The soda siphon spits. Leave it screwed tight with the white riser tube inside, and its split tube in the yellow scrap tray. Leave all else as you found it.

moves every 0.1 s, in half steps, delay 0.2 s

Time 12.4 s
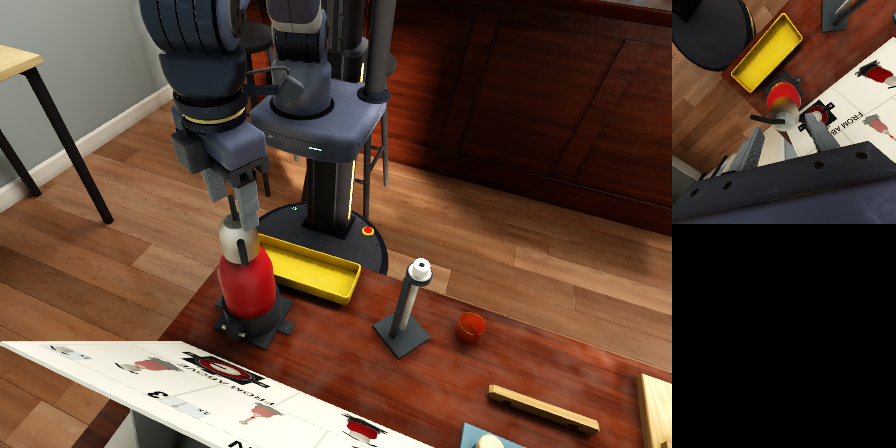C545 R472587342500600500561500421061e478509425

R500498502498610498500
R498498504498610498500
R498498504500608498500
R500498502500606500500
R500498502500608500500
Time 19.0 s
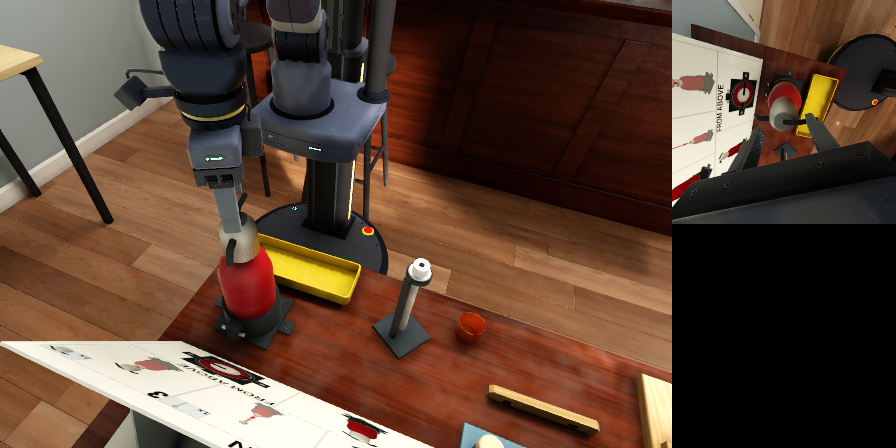C545 R471587342500600500495500600061e478509425

R498500502500606498500
R500498502500608498500
R500498502500610498500
R500498502500606498500
R500498504500608498500
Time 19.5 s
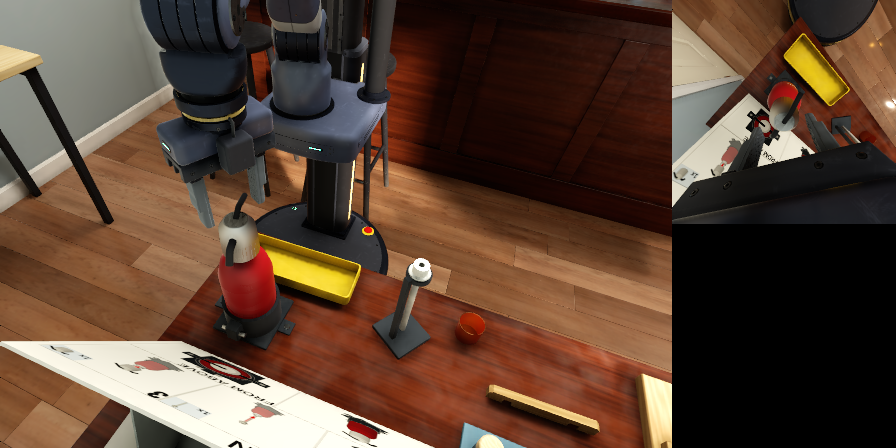C545 R471587342500600500582500557061e478509425

R500498504500606498500
R498498502500608500500
R498498502500606500500
R500498502500606498500
R500498502500608498500
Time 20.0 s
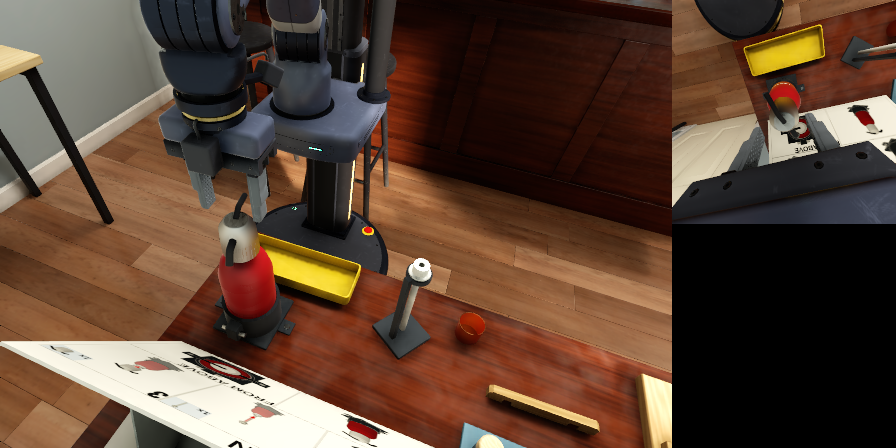C545 R471587342500600500591500459061e479509425

R498498502500610498500
R500498504498610500500
R500498504498608500500
R500498502500608498500
R498500502500608498500
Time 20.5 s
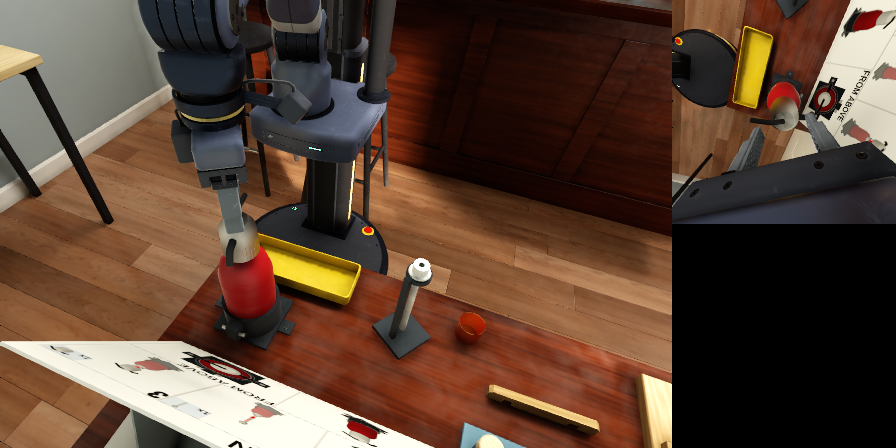C545 R471587342500600500514500401061e479509425

R498500502500608498500
R500498502500606498500
R500504502500604500500
R500540502500580500500
R500574502500554500500
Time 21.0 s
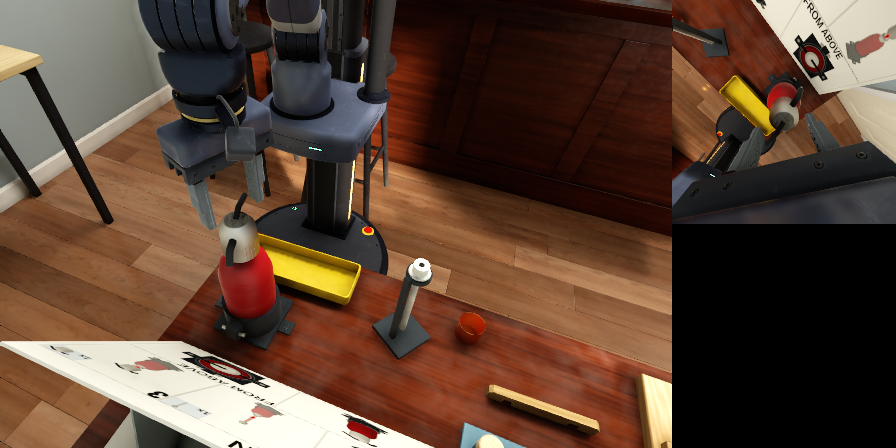C545 R472587342501600500423501436061e478509425

R498574502500540500500
R500554502498536500500
R500526502498522500500
hold
R498498504
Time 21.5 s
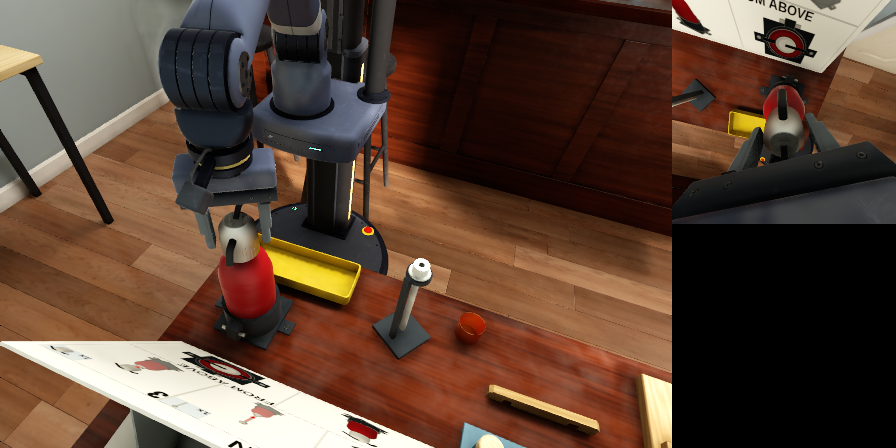C545 R472602342500600500401500485061e478512421

R498498504500500500460
R498498502500500500460
R500498502500500500460
R500498502500500500460
R500498502500496500490
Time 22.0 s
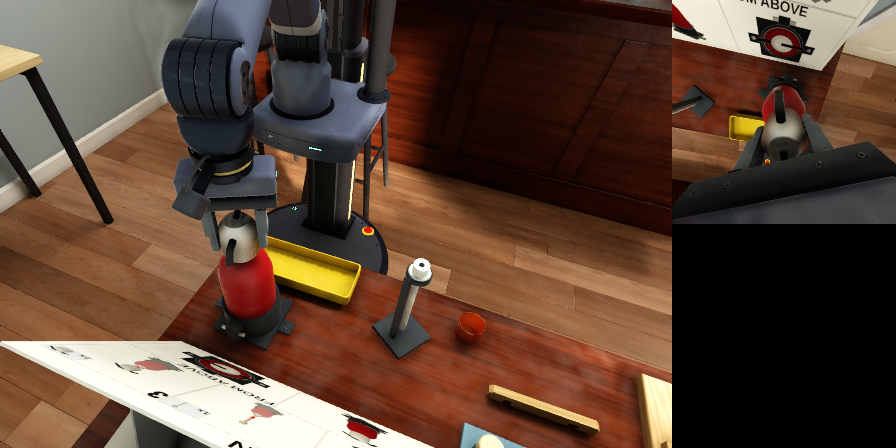C545 R472603342500600500401500488049e478512421

R500498502500472500490
R500498502500446500490
R500498502500420500500
R500498502500400500500
R500498502500390502500
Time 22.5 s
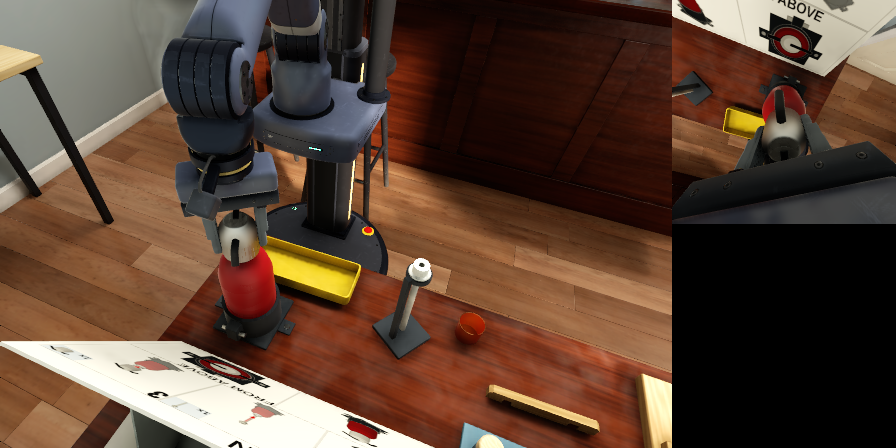C545 R472603342500600500405500468049e478512421

R500498502500390502500
R500498502498390502500
R500498502498390502500
R500498502498390502500
R500498502498388502500
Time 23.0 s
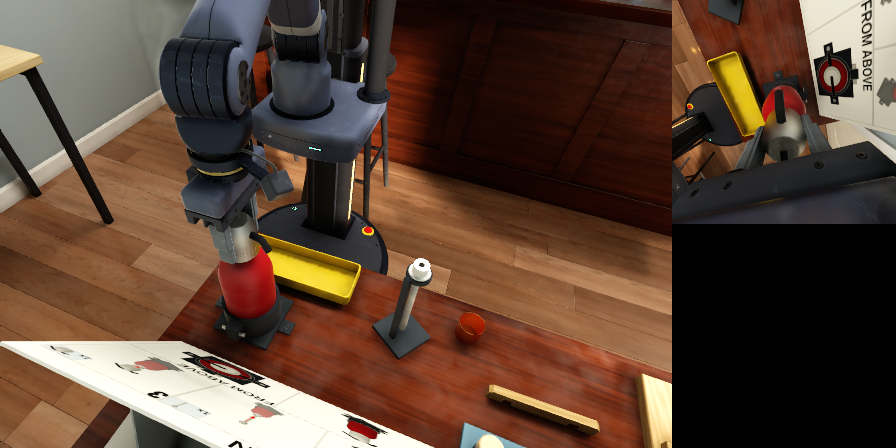C545 R472603342501600501475501403049e478512421

R500498502498390502500
R500498502498392502500
R500498502498390502500
R500498502498390502500
R500498502498390502500
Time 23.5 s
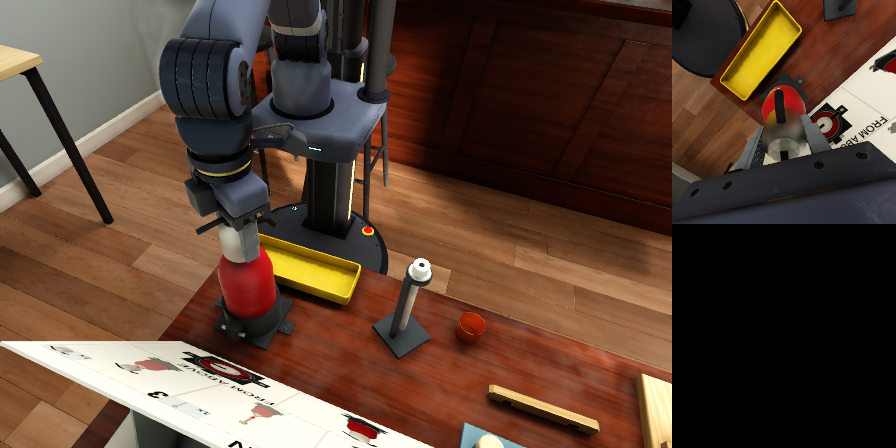C545 R472603342501600501571500429049e478513421

R500496502498388502500
R500496502498388502500
R498496502498390502500
R498496502498390502500
R498496502498392502500
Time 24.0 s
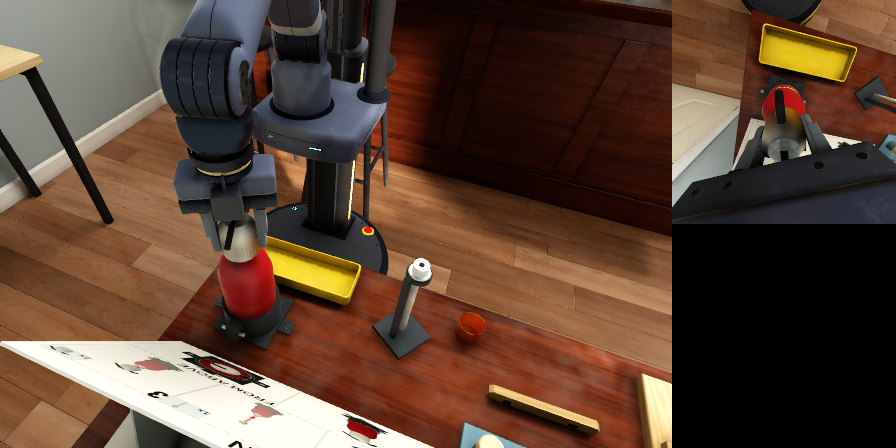C545 R472603342500600501597499525049e478513421

R498496502498390502500
R498494502498390502500
R498494502498390502500
R498494502496388502500
R498494502496388502500
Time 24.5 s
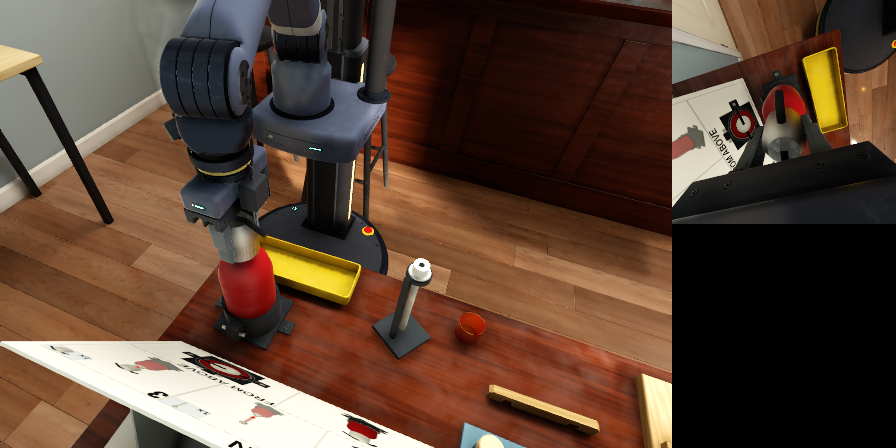C545 R472603342501600501528499596049e478513421

R498494502496390502500
R498492502496390500500
R498492502498392500500
R498492502498408500500
R498492502498430500500
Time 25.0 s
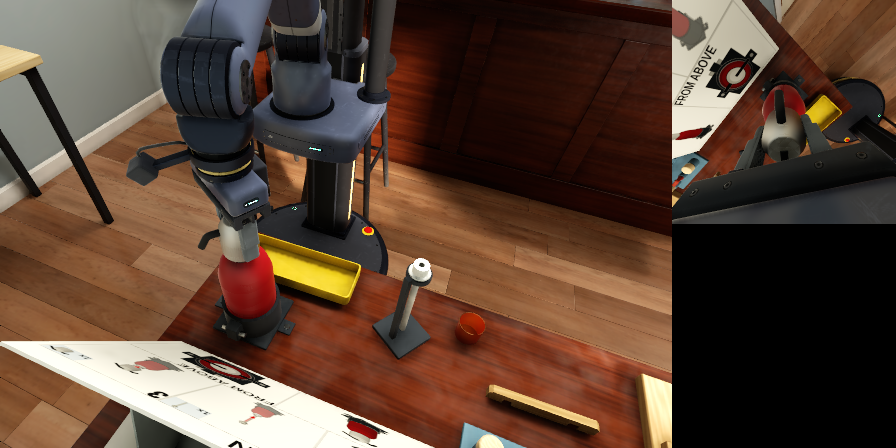C545 R472603342500600501431499572049e478512421

R498492502498462500500
hold
hold
hold
R498494502498500500512
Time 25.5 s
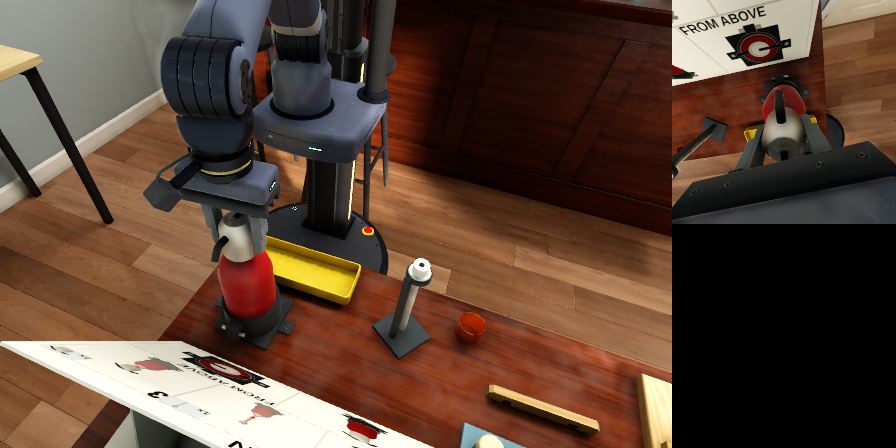C545 R472603342500600501404500528049e478512421

R498492502498502500500
R500468504498516500500
R500444504500532500500
R500428504500538498500
R500432504500542498500
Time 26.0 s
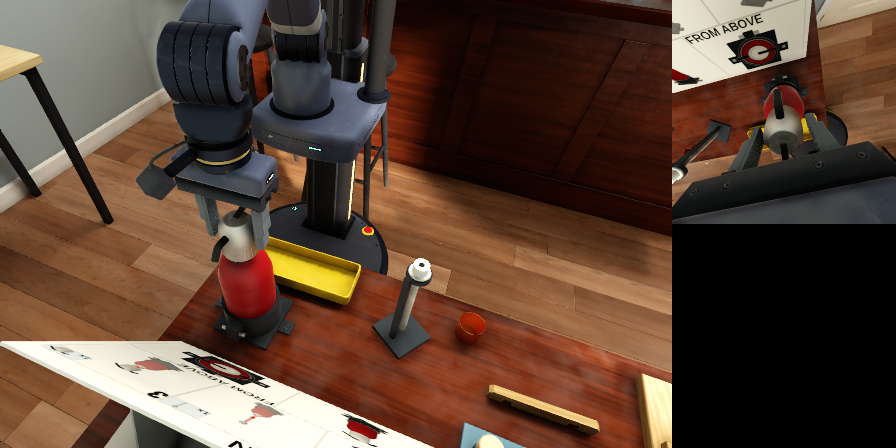C545 R471598342500600500407500536061e478511422

R500458504500564500500
R500486502500584500500
R500498502500594498500
R500498504500594498500
R498498504500598498500
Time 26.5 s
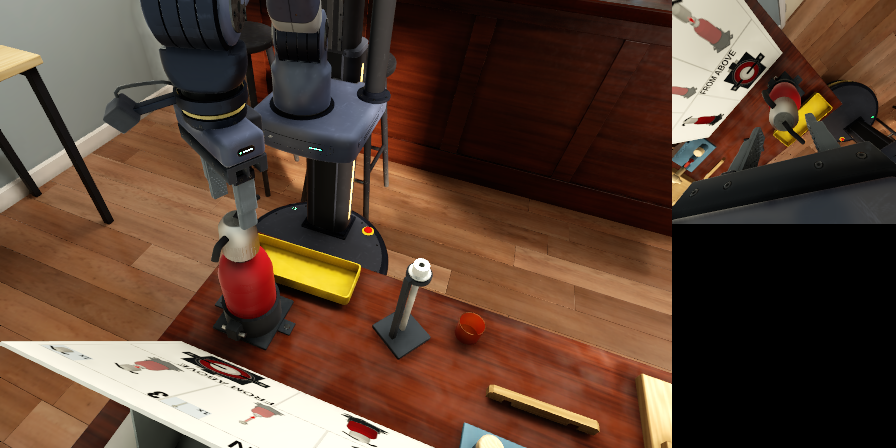C545 R472587342500600500442500581061e479509425

R498498502500594498500
R500498502500596500500
R500498502500596500500
R500500502500596498500
R498500502500596498500
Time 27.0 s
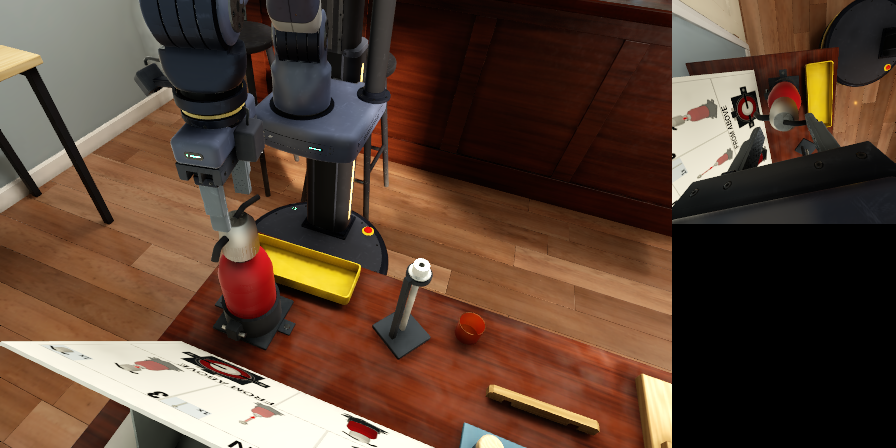C545 R472586342500600500528500596061e479509425

R498498504500596498500
R500504504500590498500
R500540502500570500500
R500574500500550500500
R500574500500540500500
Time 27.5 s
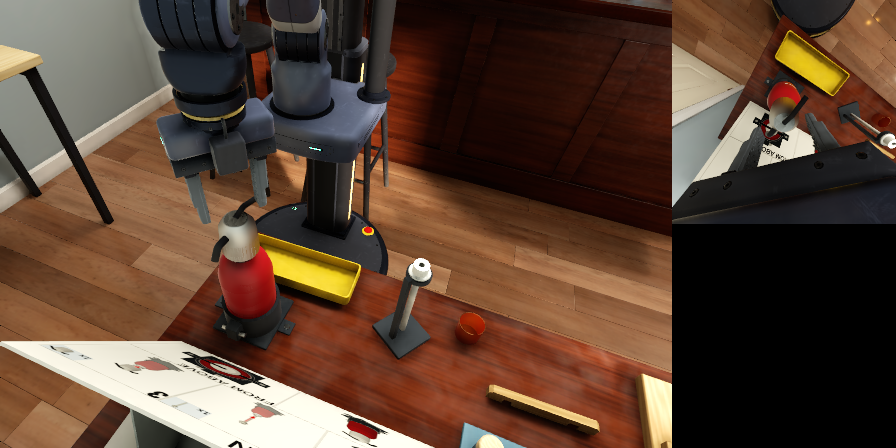C545 R471588342500600500591500541061e478509425

R498554502500536498500
R500528504500522500500
hold
R500496502498500500500
R498496502498498498460
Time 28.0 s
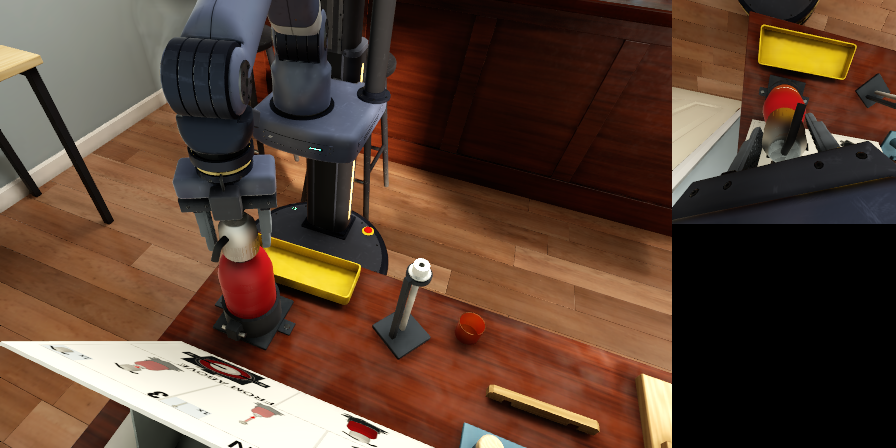C545 R472603342500600501599500511061e478512421

R498498502500498500460
R500498502500500500460
R500498502500500500460
R500498502500496500490
R500498502500472500490
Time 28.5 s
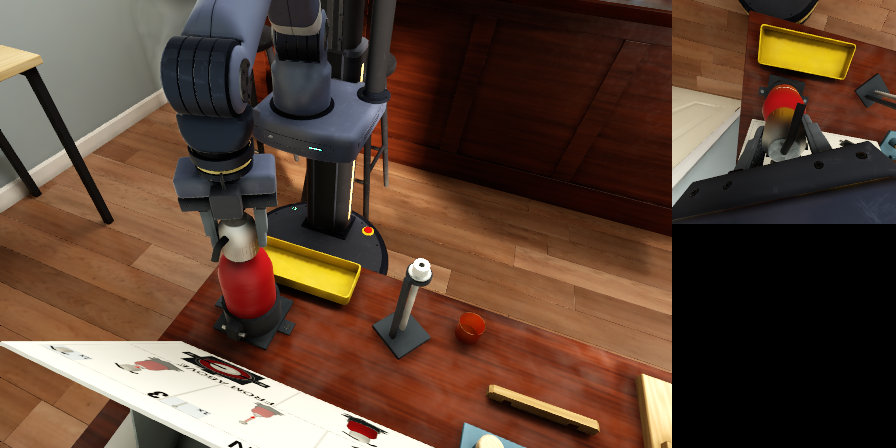C545 R472603342500600500599500512049e478512421

R500498502500446500490
R500496502500426500500
R498496502500412502500
R498496502500406502500
R500494502498404502500
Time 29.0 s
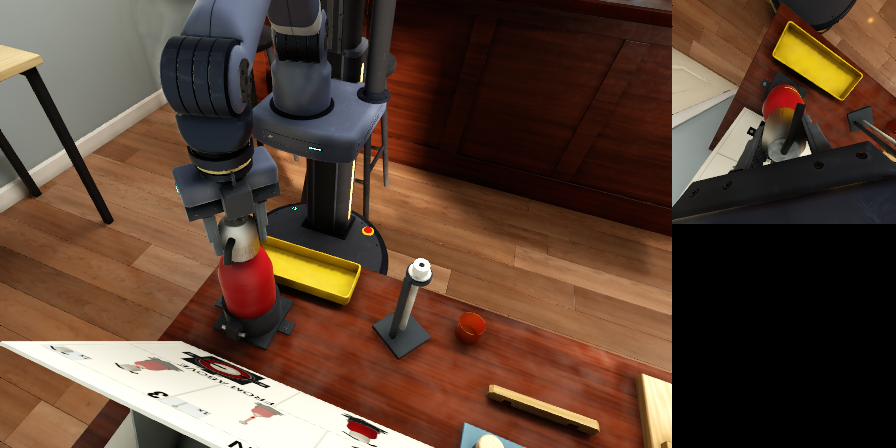C545 R472602342501600500585499553049e478512421

R500494502498406502500
R500494502498406502500
R500494502498406502500
R500492502498406502500
R500492502498418502500
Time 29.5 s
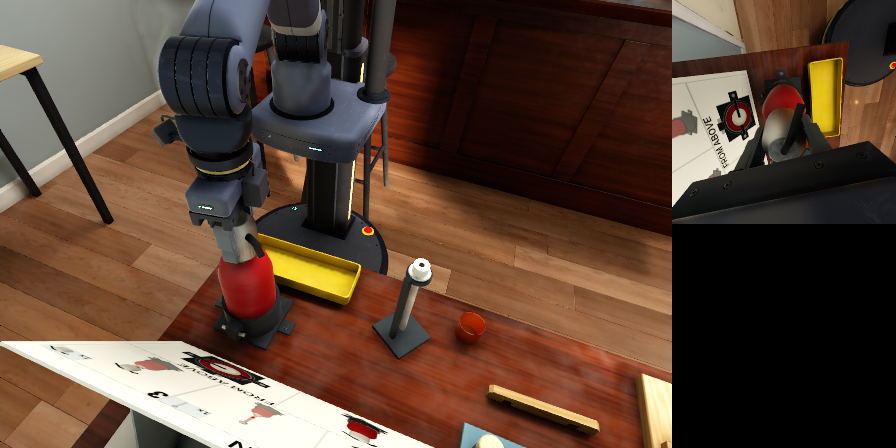C545 R472602342501600501511499599049e478512421

R500492502498432502500
R498496504498462500500
hold
R498498502
R500498502500500500500
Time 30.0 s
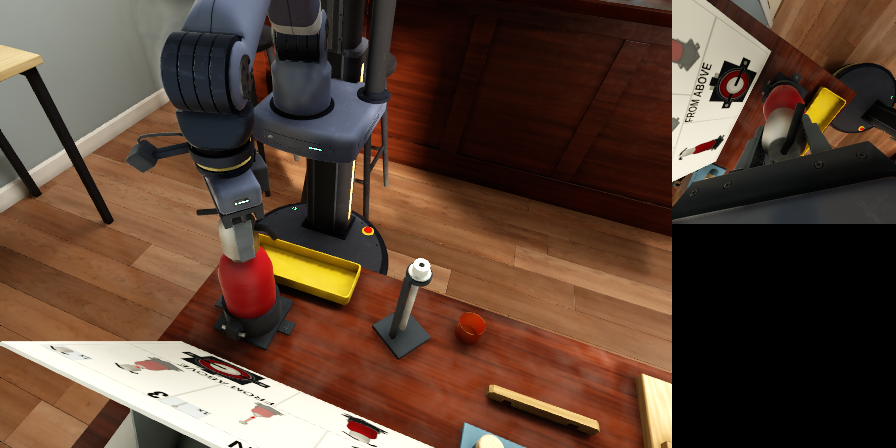C545 R472602342500600500455500589049e478512422

R500496502
R500490504
R500480504
R502466500500498500500
R510454496500496500500
R527454487500488500500
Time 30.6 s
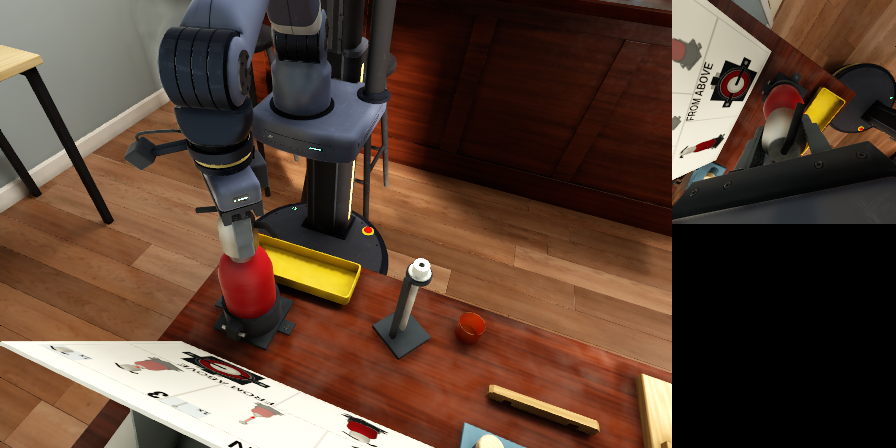C545 R472600342500600500455500589049e478511422

R543464478500478500500
R561484467500468500500
R572506461500464500500
R566532463500464500500
R553556470500468500500
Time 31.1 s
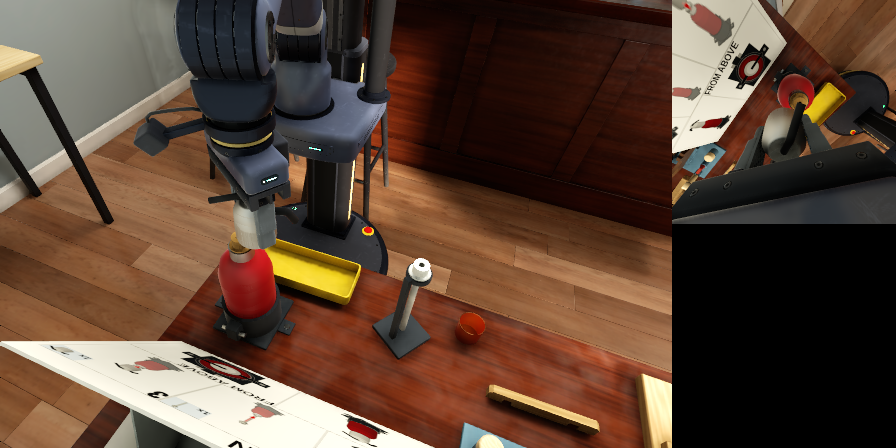C545 R481591337500600500441500581049e482513420

R537582480498472500500
R525598485498476500500
R518606489498478500500
R518606491498478500500
R516602493498480500500
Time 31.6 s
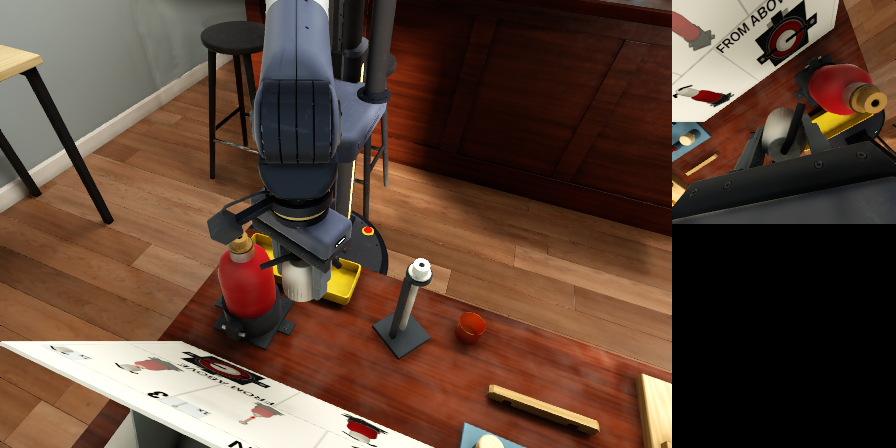C545 R494609329500600500420500561049e488524410

R514600493500482498500
R510586494500488498500
R506572498500492500500
R502548500
R500532500
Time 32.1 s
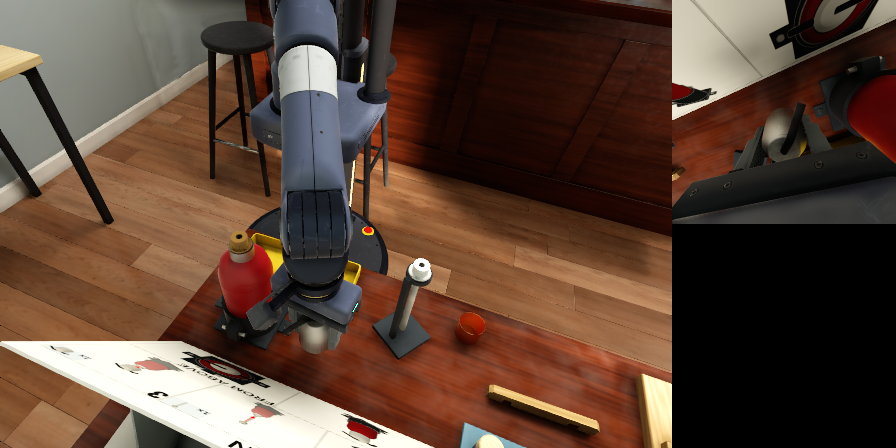C545 R498637326501600501411500546049e491538401

R500518502
R500508502
R500502502
hold
hold
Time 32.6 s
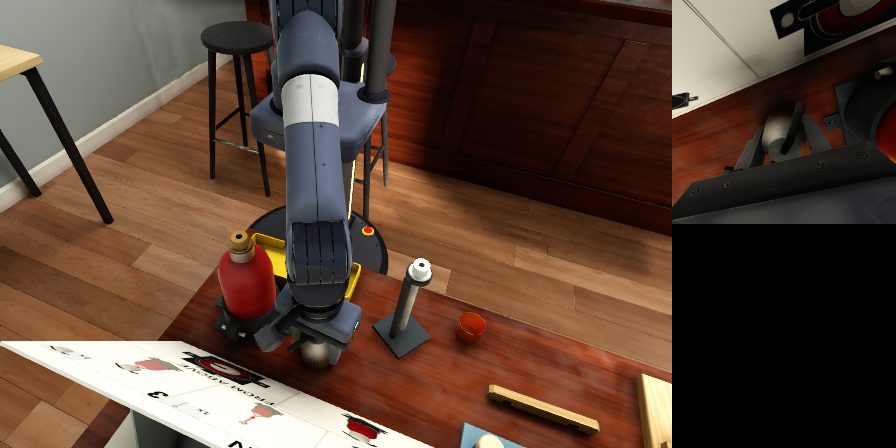C545 R499646326500600500410500545049e492543399

R500500502498500500513
R500496502
R498488504
R498476504
R498456504
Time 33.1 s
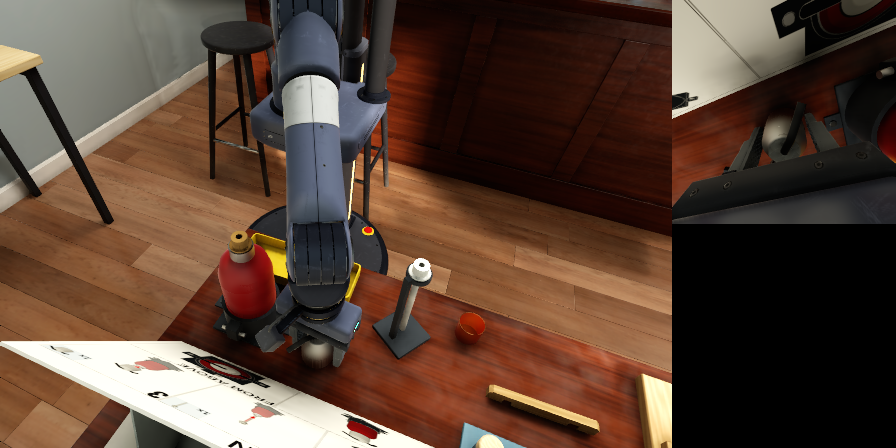C545 R499646326500600500410500544062e492543399

R498434502
R496416504496500502500
R494406508492500504500
R487398515486500507500
R479400519480500511500
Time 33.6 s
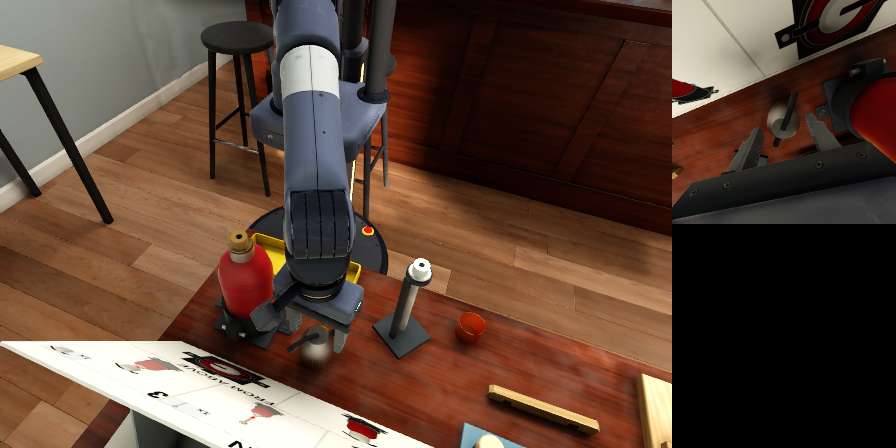C545 R498633326500600499410500545062e491535403

R473402525471500515500
R469406529463500518497
R462414536459502520497
R458426542457502522497
R452444546455502524500
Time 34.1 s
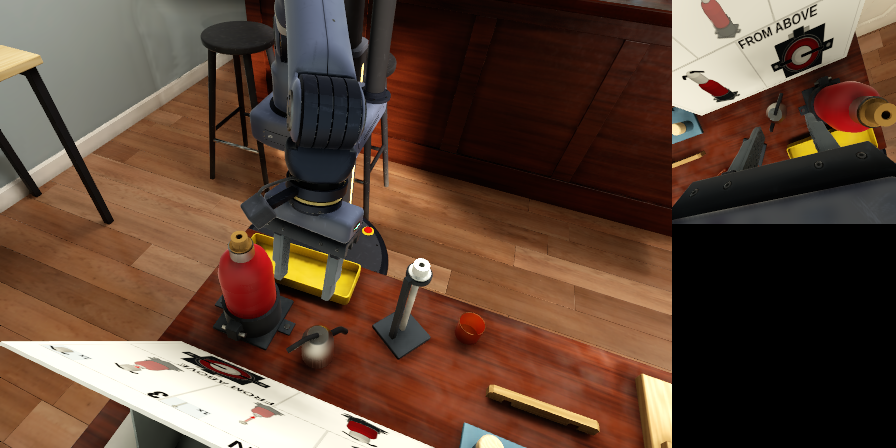C545 R493607331488596476410500544059e491512421

R450460550455502524495
R456476548459500520500
R462486542465500517500
R466492537471500515500
R473494529478502511500
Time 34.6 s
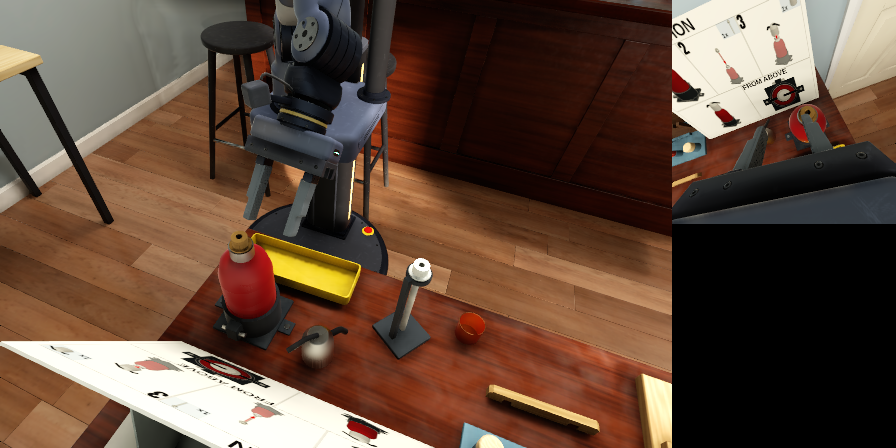C545 R481593343470575441411500545051e489497445

R481494519484500507500
R490496510490500506500
R496498504
R498500502
hold
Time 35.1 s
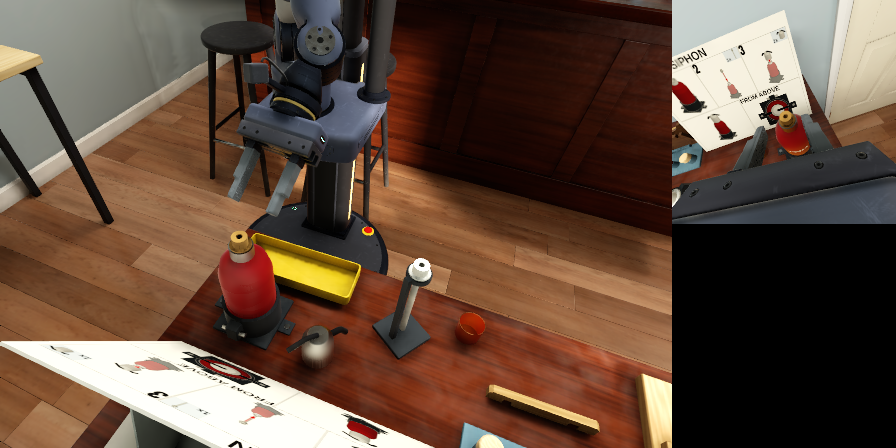C545 R475592350464560428411500545051e488495450

hold
hold
R496502496500500500497
R494508492500500500491
R489516484
R485522475500500500494
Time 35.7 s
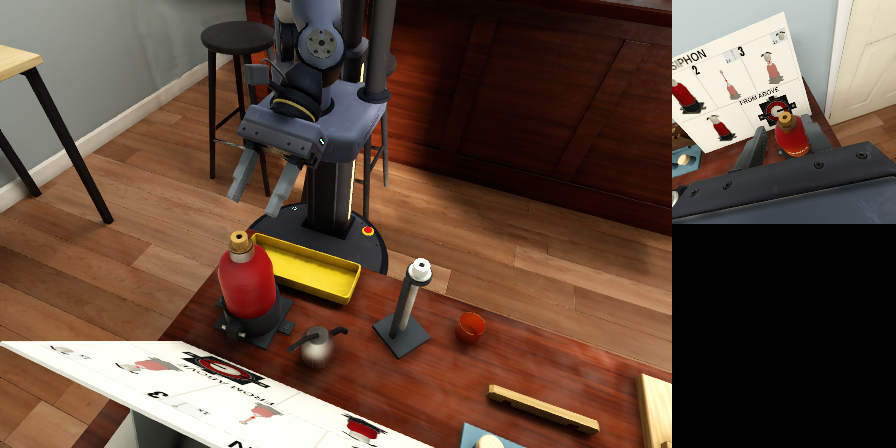C545 R475592349464559428411500545045e488495449

R483524471
R485524473
R487518481
R493510488
hold
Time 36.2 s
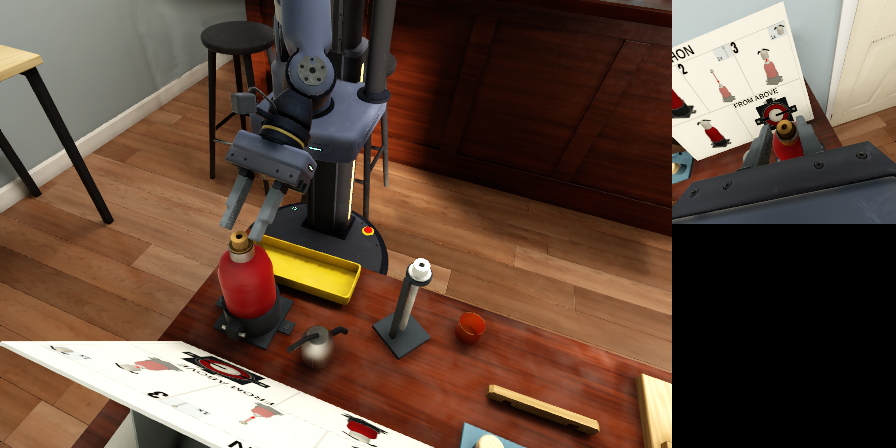C545 R472598343464560428411500545036e487499441

R498500500500500500497
R498498502500500500464
hold
hold
hold
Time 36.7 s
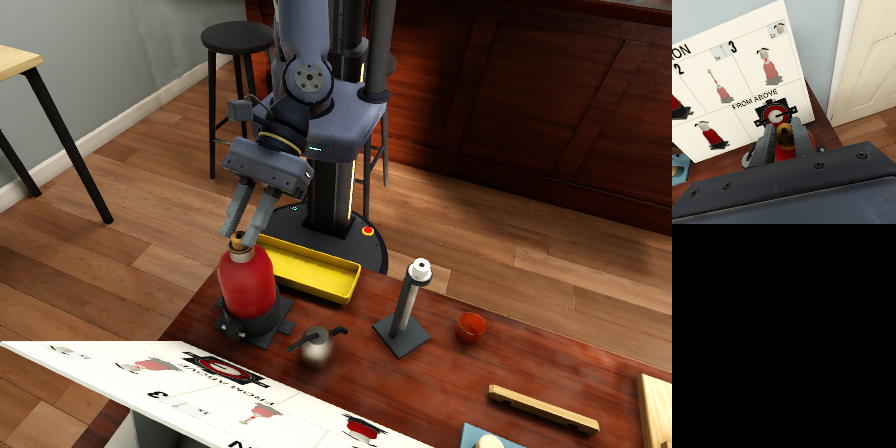C545 R471600341464560428411500545021e487500438

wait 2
R500494502
R500486502
R500468502
R498450502
R498430504
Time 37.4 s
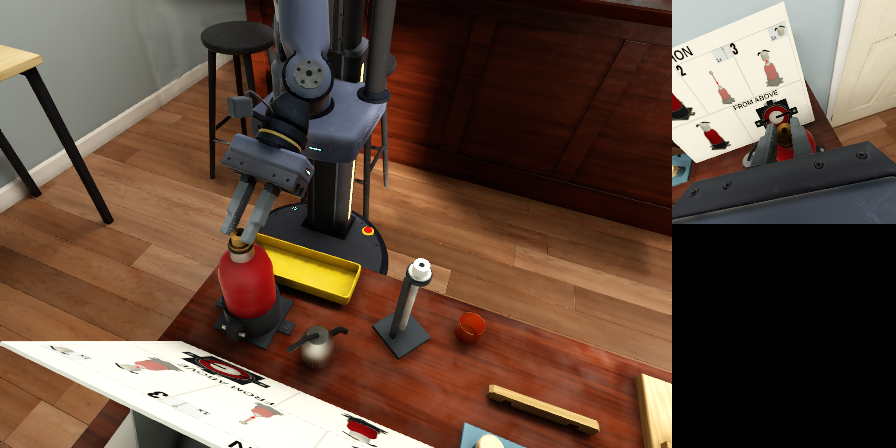C545 R471598341464560428411500545021e487500439

R498414504
R498402504
R498396504
R498396504
R498400506500502496500
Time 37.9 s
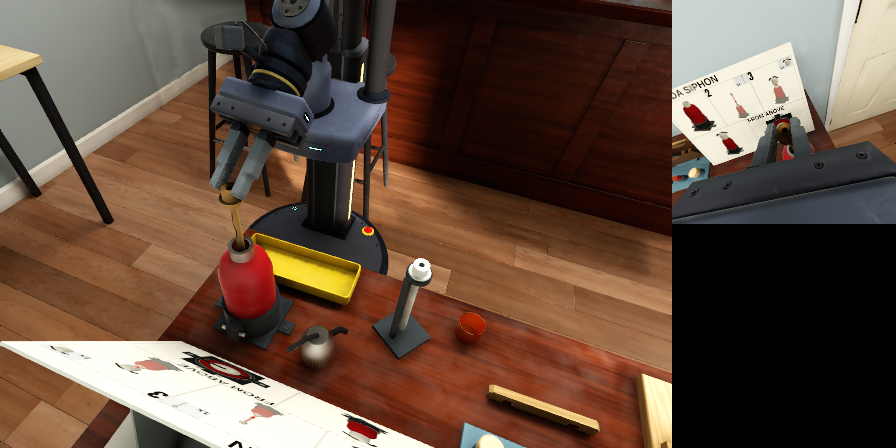C545 R471576341464559428411500545021e486494452

R497416518501504488500
R495440532503508476500
R492476548506516460500
R494512560506520446500
R493550564511524438500
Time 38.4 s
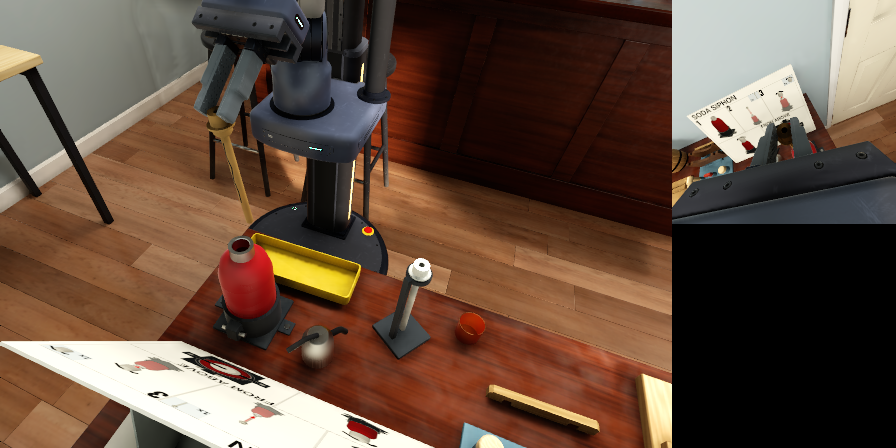C545 R470555346468565431414511549021e484490466

R496576558515524435500
R500592548519524435500
R502600540523524439500
R502604536528524447500
R500604536532526455500
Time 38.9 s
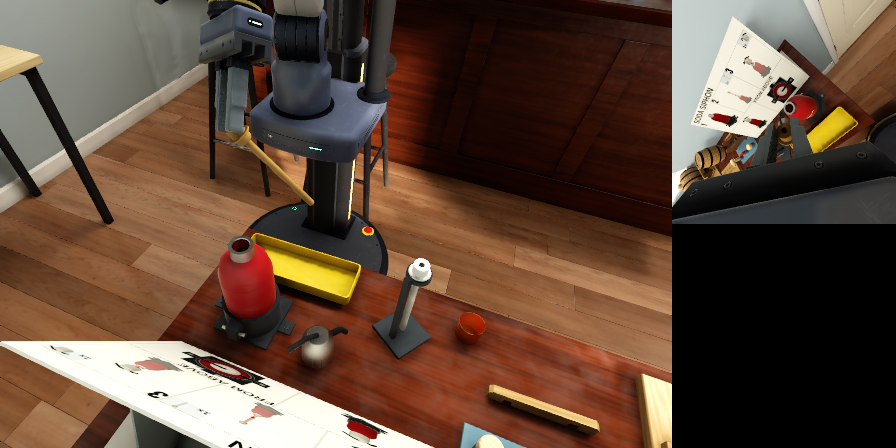C545 R469572361497583444445545570021e482490472

R499604534534528463500
R499606532533532467500
R499606524527534467500
R501608518524536463500
R503610512522538459500
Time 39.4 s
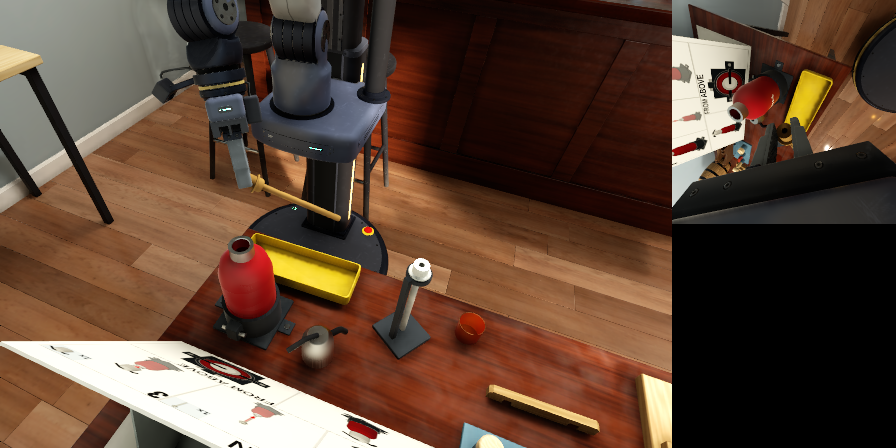C545 R470601370519593468485535592021e477493455

R506610506524538457500
R506598504524534459500
R506580504523528465500
R504554504519518475500
R502530502513510487500
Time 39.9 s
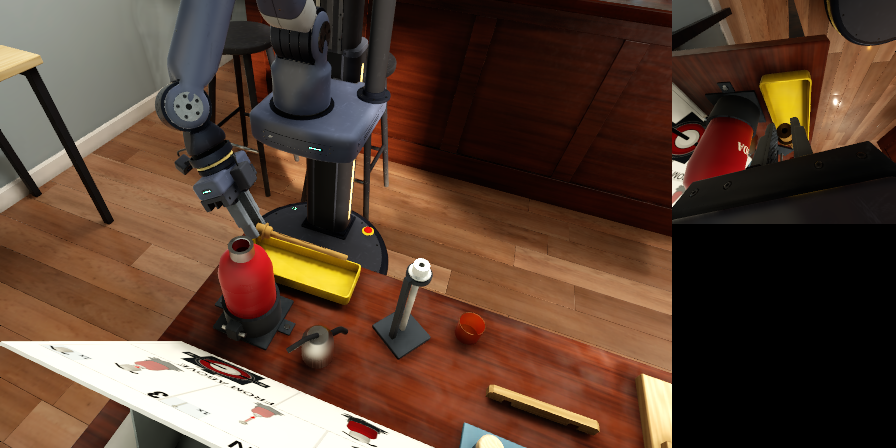C545 R471629372544587478527511596021e464506432

R500514502508504494500
R500504502502500498500
hold
hold
hold
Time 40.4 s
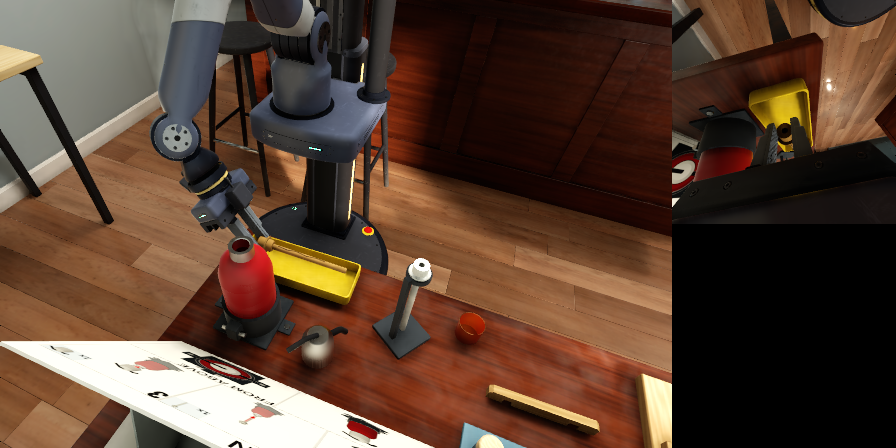C545 R472636372551584482534500594021e459514424

R500504502
R500510502
R502516502500502500500
R502522502
R502528504
R500528504
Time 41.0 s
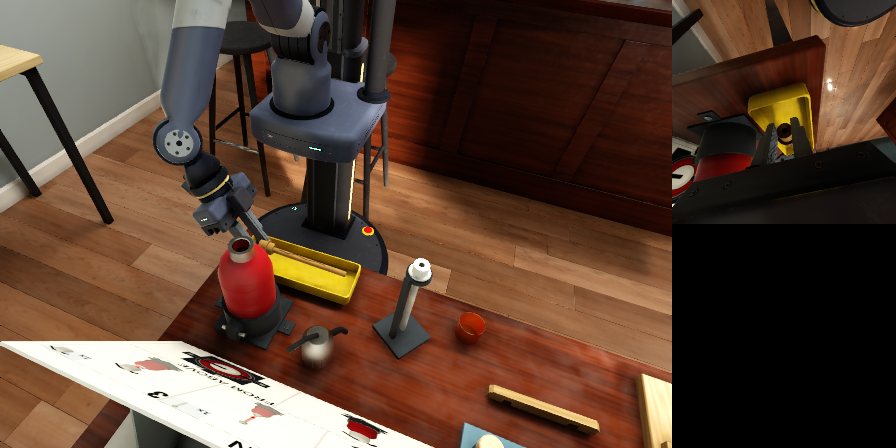C545 R472639372551584482534500594021e459515423

R500520502
R500512502500502500511
hold
R500500502
hold
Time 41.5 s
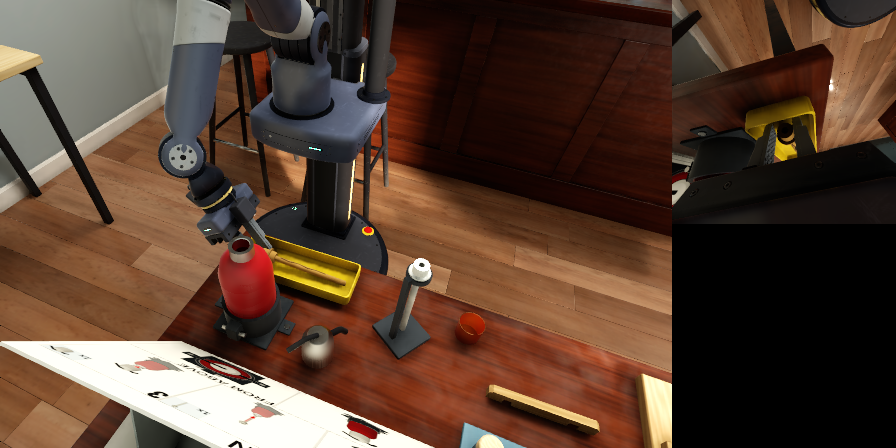C545 R472644373551584481535500594030e457519419

hold
hold
R498486502
R496472504
R496448504496496504500
R500428502494492512505
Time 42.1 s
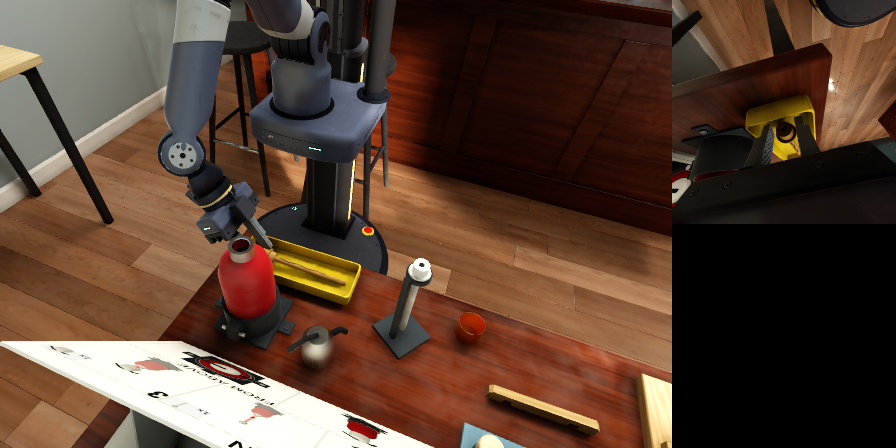C545 R472643373551584481535500594032e457518420

R512410497487482525500
R526400489478472539511
R547402482474460553500
R561404475471448563505
R571410469471442565500
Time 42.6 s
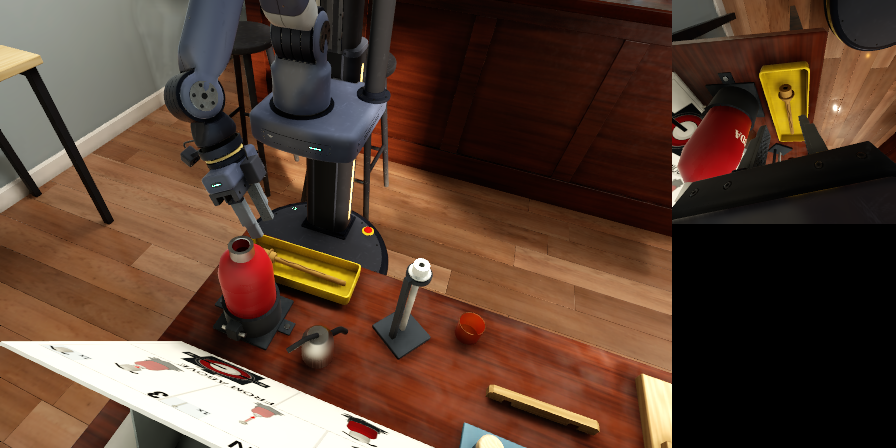C545 R475621371534591477517518597043e468504434

R577418467473442563500
R584432463471440561500
R588442460469438561500
R592456458467438561500
R592468456466442555500
